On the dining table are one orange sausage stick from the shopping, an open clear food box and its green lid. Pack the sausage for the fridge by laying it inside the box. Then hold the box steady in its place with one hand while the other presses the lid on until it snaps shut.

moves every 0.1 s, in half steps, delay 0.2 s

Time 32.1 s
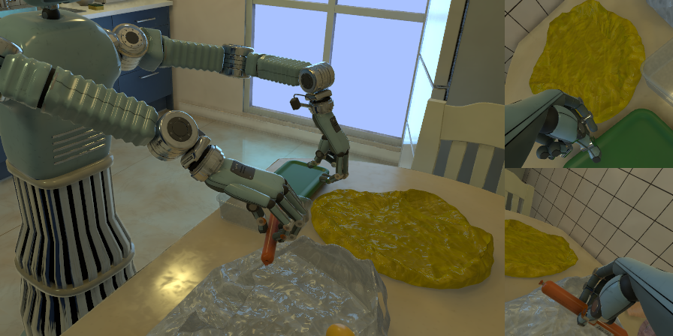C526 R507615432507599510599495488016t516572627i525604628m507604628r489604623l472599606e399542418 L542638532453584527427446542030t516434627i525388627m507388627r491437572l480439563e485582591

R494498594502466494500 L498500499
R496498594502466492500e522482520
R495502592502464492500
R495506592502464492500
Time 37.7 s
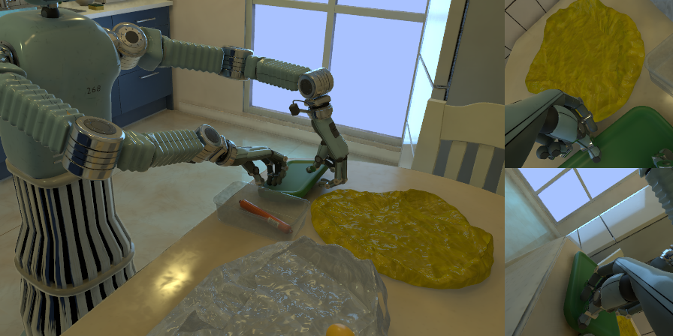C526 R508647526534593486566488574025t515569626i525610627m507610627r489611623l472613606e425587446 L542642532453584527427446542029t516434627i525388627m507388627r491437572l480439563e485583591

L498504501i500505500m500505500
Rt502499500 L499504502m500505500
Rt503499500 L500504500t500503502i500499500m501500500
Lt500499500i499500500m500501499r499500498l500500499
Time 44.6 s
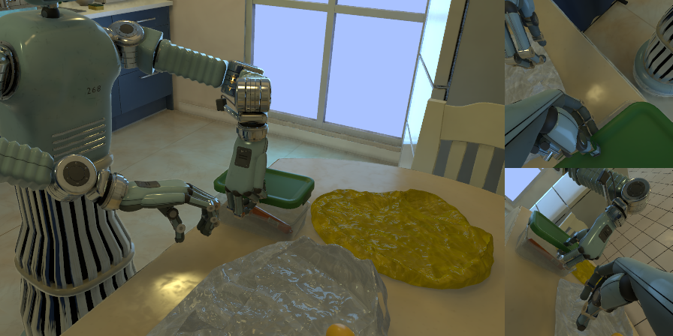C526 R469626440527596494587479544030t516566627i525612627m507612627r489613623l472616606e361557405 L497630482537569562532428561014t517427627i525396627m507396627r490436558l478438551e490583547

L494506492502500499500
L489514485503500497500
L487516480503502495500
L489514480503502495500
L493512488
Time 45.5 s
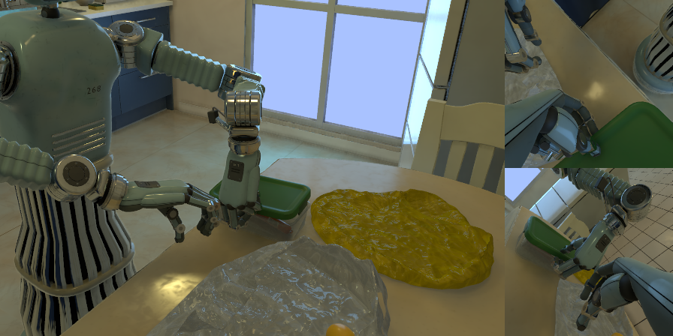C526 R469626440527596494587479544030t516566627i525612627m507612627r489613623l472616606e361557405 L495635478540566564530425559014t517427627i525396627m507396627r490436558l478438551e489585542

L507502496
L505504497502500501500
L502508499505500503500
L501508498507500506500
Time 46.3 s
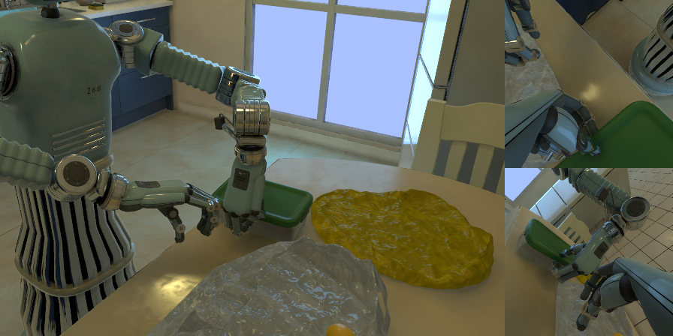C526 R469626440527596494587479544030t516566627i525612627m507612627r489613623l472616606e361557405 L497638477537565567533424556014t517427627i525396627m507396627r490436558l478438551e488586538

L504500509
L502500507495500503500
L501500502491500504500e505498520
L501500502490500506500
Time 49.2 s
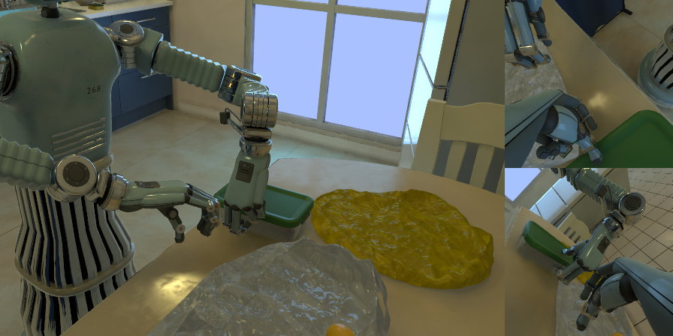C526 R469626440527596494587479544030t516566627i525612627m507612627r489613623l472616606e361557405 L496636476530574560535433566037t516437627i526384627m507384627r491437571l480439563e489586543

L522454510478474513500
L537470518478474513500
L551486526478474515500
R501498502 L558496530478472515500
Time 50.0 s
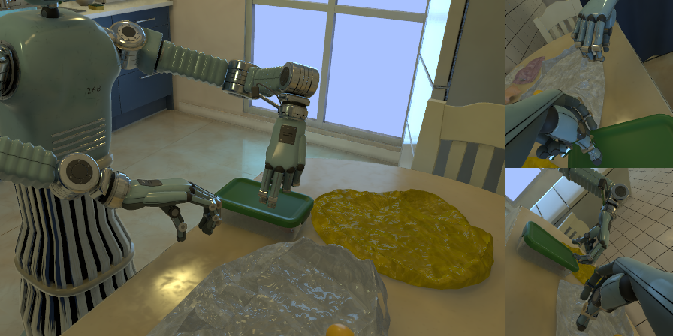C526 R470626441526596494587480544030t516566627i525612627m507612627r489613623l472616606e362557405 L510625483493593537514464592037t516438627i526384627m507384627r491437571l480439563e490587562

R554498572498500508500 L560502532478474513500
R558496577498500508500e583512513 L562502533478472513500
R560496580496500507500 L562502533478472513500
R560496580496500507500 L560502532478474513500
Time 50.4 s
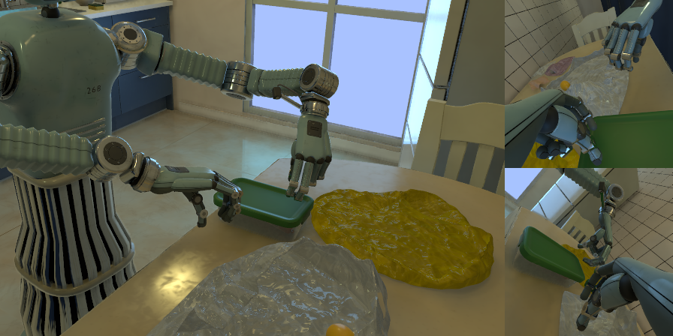C526 R480626455520598493588485544030t516566627i525612627m507612627r489613623l472616606e374561406 L523625489478596518498481598037t516437627i526384627m507384627r491437571l480439563e488590571

R557498581498500508500 L558502532478474513500
R557500581498500508500 L552508530478474513500
R557504581498500506500 L538524522478474513500
R555510576499500504500 L523542516480472513500
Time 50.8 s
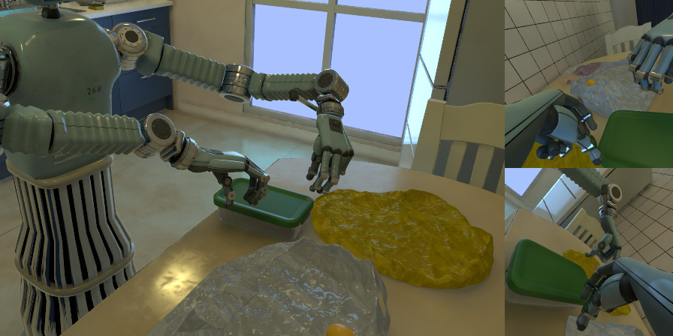C526 R492626473514599490589492545030t516566627i525612627m507612627r489613623l472616606e394562412 L536626495466594495479497598037t516438627i526384627m507384627r491437571l480439563e487594575

R543520565499500502500 L510554509480472513500e471546525
R532526552 L501560504478474513500
R520524536 L492564500478476513500
R511518521 L486562498482478512500
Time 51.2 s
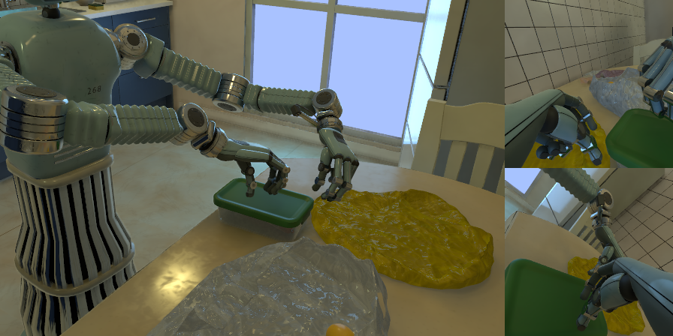C526 R503629488510599489589496545030t516566627i525612627m507612627r489613623l472616606e411565424 L540635497460587473459509591037t516438627i526384627m507384627r491437571l480439563e482602579

R504510509 L479544493490486506500
R499504502500500500500 L476524490
L484510492
hold
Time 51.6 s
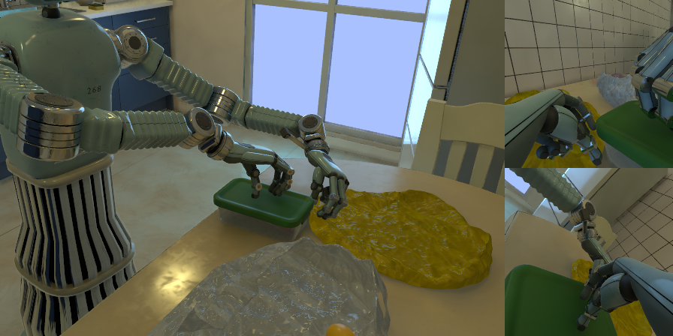C526 R505633493510599489589495545030t516566627i525612627m507612627r489613623l472616606e416570428 L537646495459581458447516583037t516438627i526384627m507384627r491437571l480439563e474613582

hold
R500498500
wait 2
L493500502499494502500t500499500i500501500m500501500
L486500507498488501500t500497500i500502500m500502500r499500497l500500497
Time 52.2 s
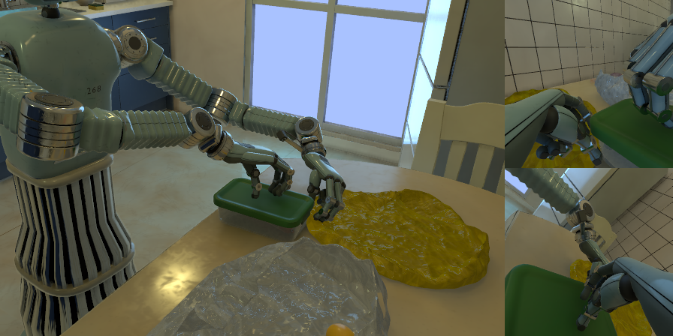C526 R505632492510599489589496545030t516566627i525612627m507612627r489613623l472616606e416569428 L535647494459581459447516583037t516438627i526384627m507384627r491437571l480439563e472614583

R498504501 L483502508498486501500t500499500i500501500m500501500r499500500l501500500
R499506502 L484500506498488501500t500497500i500501500m500502500r500500498l500500498
R502508501 L489500503499492502500t500496499i500505500m500505500r500500502l501500502
R500508500
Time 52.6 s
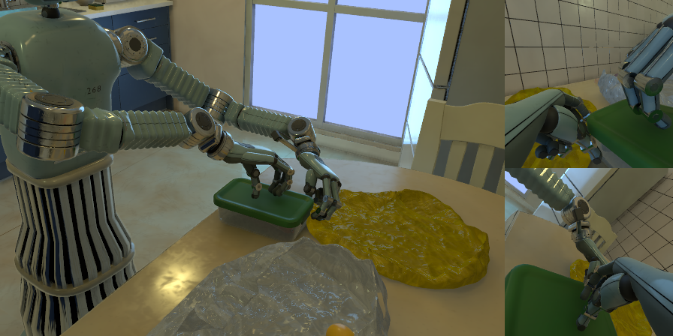C526 R505633493510599489589496545030t516566627i525612627m507612627r489613623l472616606e416570428 L533647495461580455441516579034t516436627i526385628m507385627r490437569l479439561e469616587

R499508502 Lt500496501i500505500m500505500
R499508502 Lt500495500i500505500m500505500
R499510502 Li500505500m500505500
R499512502 Lt500496499i500500499m500505500
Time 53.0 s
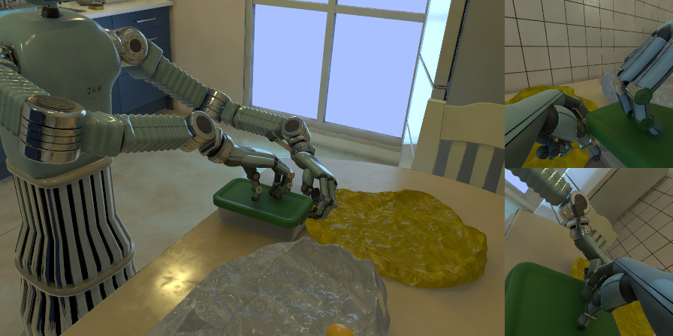C526 R506635493510599489589496545030t516566627i525612627m507612627r489613623l472616606e416571428 L532647496462580453438516577026t516432626i526390628m507390628r491437571l480439563e467617590

R498516499i500501501 Li500498500m500506500
R498520499i500502502 Li500498500m500506500
R498526499 Lm500506500
R498532499i500503502 Lt500499500m500506500
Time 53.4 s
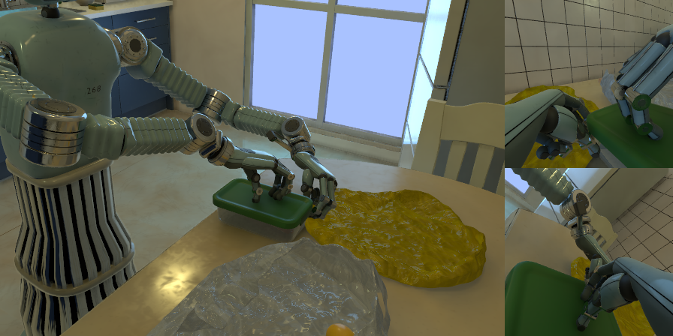C526 R506636493511599490589495545030t516565627i525610626m507612627r489613623l472616606e416573429 L532647496462580453438516577017t516427626i526391627m507396628r491437571l480439563e467617590

R496538499i500504503 Lt500501501m500506500
R496542499t501501500i501505503 Lt500504501m500506500
R497544497 Lm500506500
Ri501506504 Lt500501501m500501500
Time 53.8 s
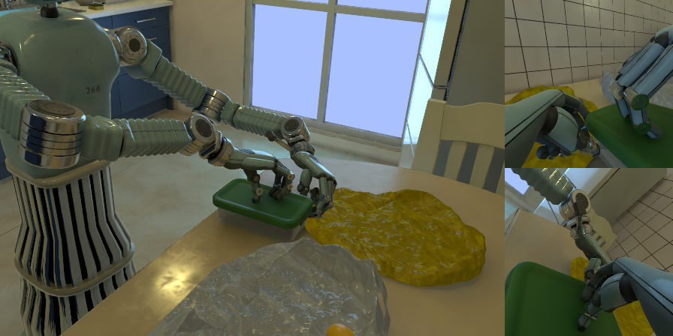C526 R506636493512599490589494545030t515565627i524610626m507612627r489613623l472616606e416573429 L532647496462580453438516577013t516427627i525390627m507404628r491437571l480439563e467617590

Lt501497498i500502500m499501499r500500498l500500498
Rt502502500i502507504 Li500503500r500501496l501500496
hold
Ri502508505 Lr500500496l501500496
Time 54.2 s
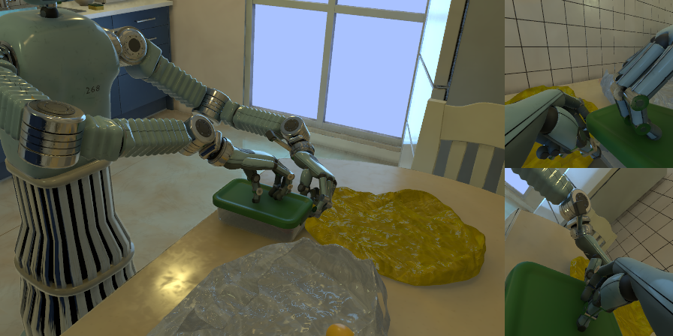C526 R506636493512599490589494545030t515565627i524610626m507612627r489613623l472616606e416573429 L532647496462580453438516577013t516429628i525390627m507407627r491437571l479439563e467617590

Lt500498499i500504500m500502500r500500496l501500497
Ri502509505 Ll501500497
Lr499500497l500500497
Ri502510505 Lt500498499i500504499r499499498l500499498
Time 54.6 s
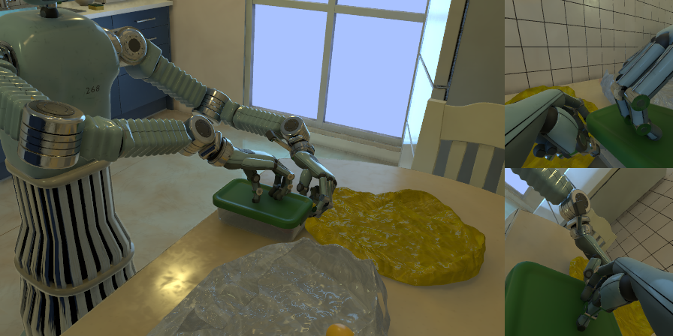C526 R506636493512599490589494545030t516565627i525610626m507612627r489613623l472616606e416574429 L532647496463580453438516577011t516427626i525391628m506408627r491438566l480439558e467617590

Lm500501500r499499498l500499498
Ri501511505 Lr500498498
R498542499 Lt500499500r500499499
R498530499i501512505 Lt501500501i500499500m501492501r500499502l501501501
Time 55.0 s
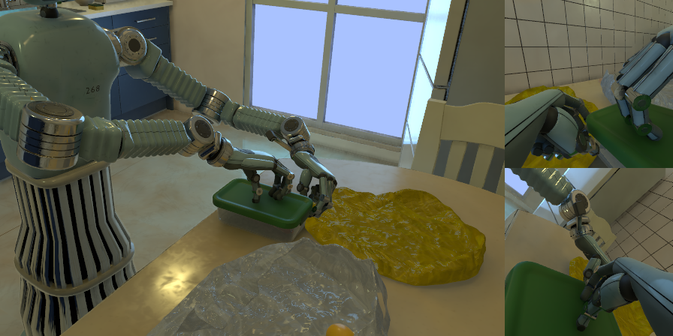C526 R506636493512599491589493545030t516565627i525610626m507612627r489613623l472616606e416574428 L532647496463580453438516577008t516425625i525392627m506410627r490438563l479438555e467617590

R498512499t502502500 Lt500512504i500491501m501479502r500500503l501501505
R497478495498502501500i502512505 L510498501500502500500t500519502i500486500m500469500r500500509l500500505
R494444490501502498500t500501500i502512503 L521492506500504500500t501515501l500499504
R482416473509500490500t499499500i500499499 L529470514i500493499m500486499l501500502
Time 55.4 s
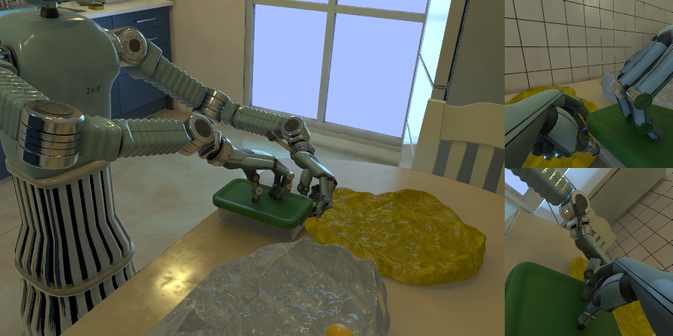C526 R506635493511599491589494545029t517567627i525612628m507612627r489613623l472616606e416573428 L532647496462580453438516577014t516427627i525390628m507402628r491437564l479439556e467617590

R468410455517498484500i499492496 L530448520t500506500l501500502
R465420445520498480500i499491496 L527432524t500502499m500498500
R468430448520498480500t499499500i499494498 L525422529t500500498l501500502e522456518
R475448462516498486500 L521426530e519456522
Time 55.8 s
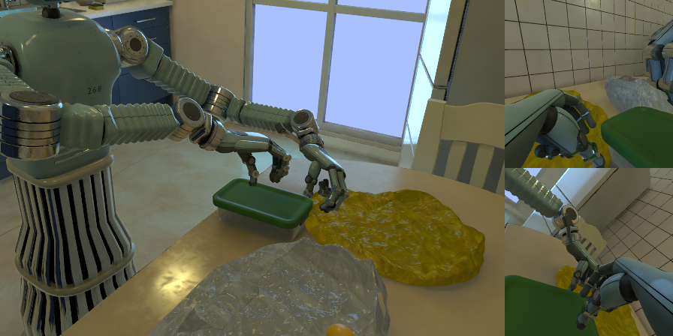C526 R502620488518598497589485544033t517567627i526619630m507612627r489613623l472616606e408566420 L538641499461580454439516578050t516445630i525378627m507378627r491437571l479439561e471613589

R483466477510498492500 L516434527l501501501
R494486490i500499500 L513454522
L509470515
R500500500 L504486507
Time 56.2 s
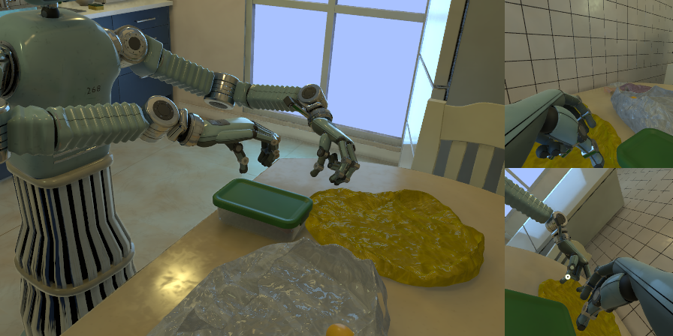C526 R497608480529595508586470542030t516566627i525613628m507612627r489613623l472616606e394565412 L543625505462580454439516578051t516445628i525377627m507377627r491437572l480439562e475604593

hold
hold
hold
hold
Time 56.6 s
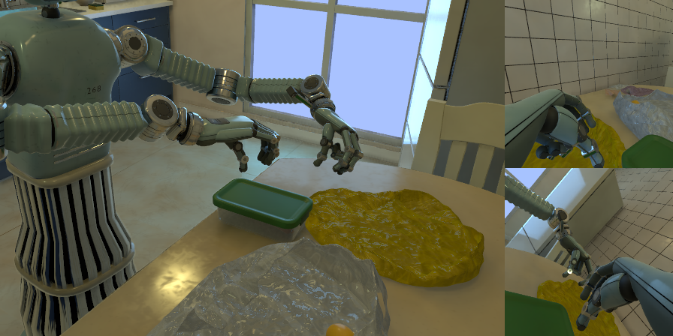C526 R498607479529595509585470543030t516566627i525612628m507612627r489613623l472616606e394564412 L544621507462580454439516578051t516445628i525377627m507377627r491437572l480439562e476602594

hold
hold
hold
hold
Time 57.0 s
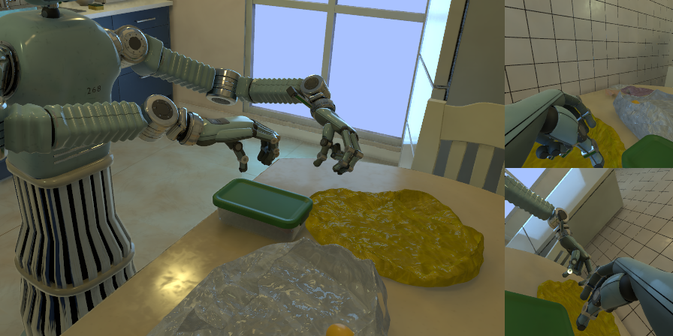C526 R498607479529595509585470543030t516566627i525612628m507612627r489613623l472616606e394564412 L544621507462580454439516578051t516445628i525377627m507377627r491437572l480439562e476602593

hold
hold
hold
hold
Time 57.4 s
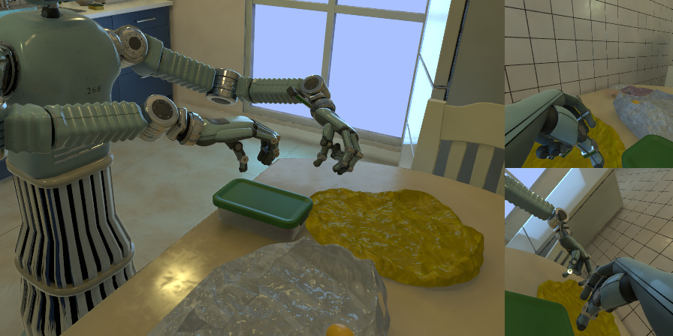C526 R498608479529595509585470543030t516566627i525612628m507612627r489613623l472616606e394564412 L544621507462580454439516578051t516445628i525377627m507377627r491437572l480439562e476602593

done
